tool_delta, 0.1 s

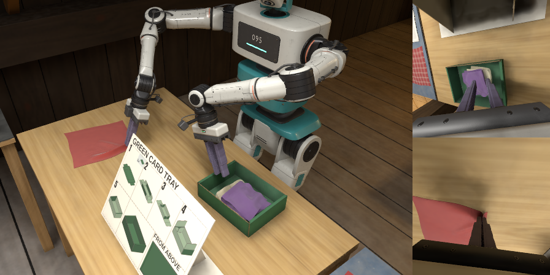R -313 898 1187, -32 93 -18, 49 0 -87, 3. L 47 803 906, 25 93 -28, -61 38 70, 28. Base. Camera 920, 0 59 81, 100 0 0

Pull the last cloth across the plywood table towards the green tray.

R519526493500501502501 L500500500 B500500500
